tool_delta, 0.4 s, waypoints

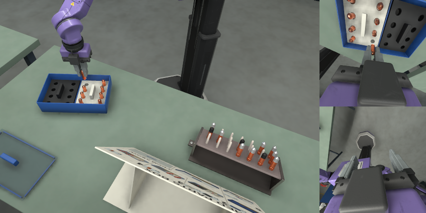R -232 146 1282, 0 100 0, -28 0 96, 94. L -276 642 660, 0 100 1, -100 0 0, 13. Base. Camera 1587, 3 79 61, 100 -4 0

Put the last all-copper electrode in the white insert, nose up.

R500500500 L499500539500500500487
